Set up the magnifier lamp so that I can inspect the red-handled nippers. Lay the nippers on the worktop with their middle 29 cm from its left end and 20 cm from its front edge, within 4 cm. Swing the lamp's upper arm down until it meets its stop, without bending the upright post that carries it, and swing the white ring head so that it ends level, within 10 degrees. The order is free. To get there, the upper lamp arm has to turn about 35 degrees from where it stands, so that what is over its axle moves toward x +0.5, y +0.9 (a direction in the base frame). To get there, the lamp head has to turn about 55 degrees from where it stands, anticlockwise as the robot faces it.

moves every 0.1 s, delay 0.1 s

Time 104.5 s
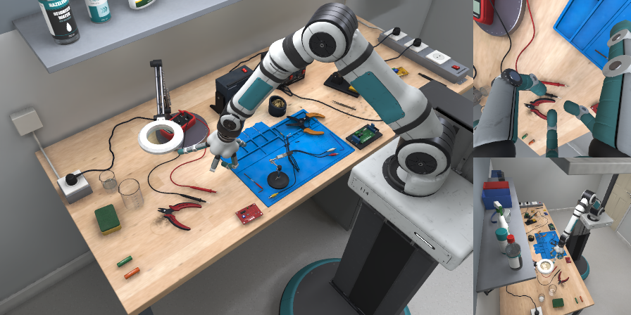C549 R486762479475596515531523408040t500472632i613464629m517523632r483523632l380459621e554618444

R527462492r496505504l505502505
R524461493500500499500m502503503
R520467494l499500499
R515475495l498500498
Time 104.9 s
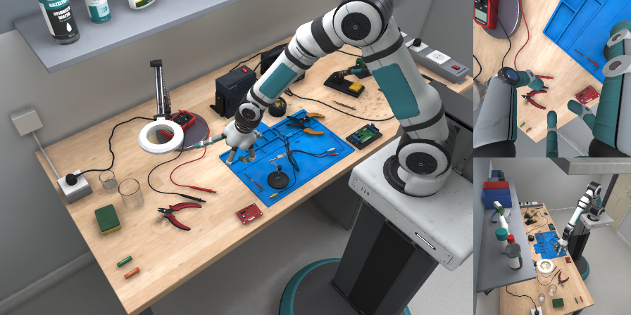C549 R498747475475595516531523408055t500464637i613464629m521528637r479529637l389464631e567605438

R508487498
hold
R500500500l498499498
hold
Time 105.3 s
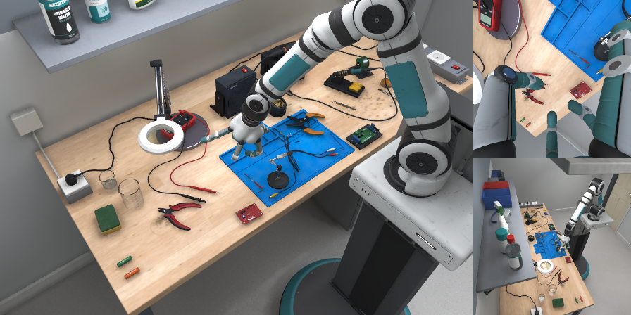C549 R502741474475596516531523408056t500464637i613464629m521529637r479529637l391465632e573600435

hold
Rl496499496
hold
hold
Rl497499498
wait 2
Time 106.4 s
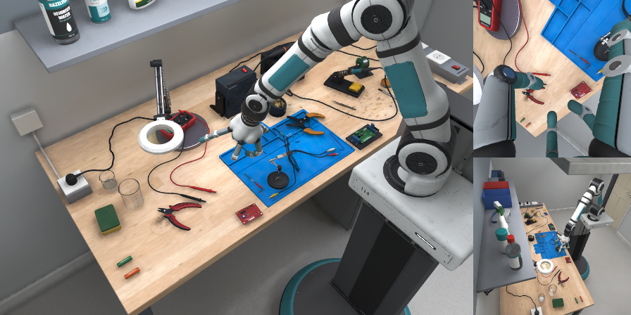C549 R502741474475596515531523408056t500464637i613464629m521529637r479529637l388464630e573601435

hold
hold
hold
hold
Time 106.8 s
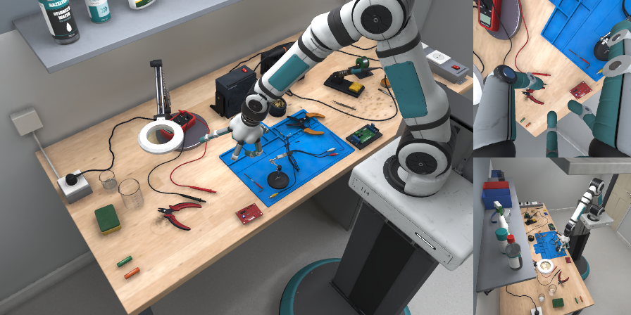C549 R502741474475596515531523408056t500464637i613464629m521529637r479529637l388464629e573601435

done
